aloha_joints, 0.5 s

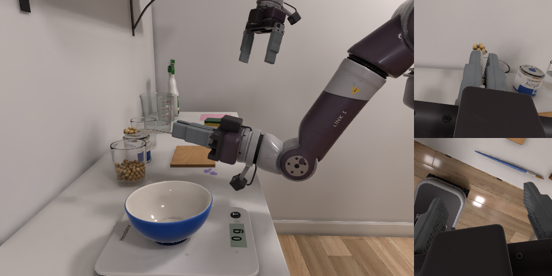R joints 11 9 28 83 14 49 -53, 503 -235 277, 22 14 -97, 56 -83 0, 94. L joints -15 55 63 33 1 -71 1, 679 29 147, 96 -24 17, -25 -97 2, 8. Torso joints 718. Camera 606 557 285, 4 -96 -28, -100 -4 0
[-0.257, 0.958, 1.099, 0.571, 0.012, -1.234, 0.016, 0.09, 0.192, 0.162, 0.489, 1.457, 0.239, 0.856, -0.927, 1.00, 0.718]

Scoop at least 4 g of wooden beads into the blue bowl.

[-0.135, 0.693, 1.404, 0.758, 0.021, -1.460, -0.004, 0.00, 0.192, 0.158, 0.495, 1.452, 0.238, 0.857, -0.925, 1.00, 0.718]
